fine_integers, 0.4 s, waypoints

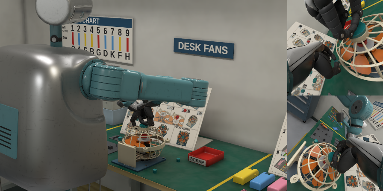R 493 9 949, 0 1 -100, 26 97 1, 0, tips 18 40 105, 20 49 106, 7 45 63. L 560 81 892, 0 1 -100, -77 64 1, 2, tips 18 -34 107, 18 -58 109, 7 -44 67. Base. Camera -754 -1112 1478, 72 65 -23, 67 -74 1
49309,872,94872,-4052,-31151,-233,0,1760,3998,10545,1976,4933,10648,671,4505,6269,56001,8063,89211,13327,-28444,-98,201,1769,-3419,10713,1809,-5843,10910,661,-4398,6661,0,0,0

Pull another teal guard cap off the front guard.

49229,683,93625,-4059,-31135,34,0,2042,5932,9280,2330,3268,9387,672,4507,6259,56079,7985,90784,13315,-28451,-14,0,2066,-5423,9484,2307,-3857,9511,662,-4503,6299,-3,9,0
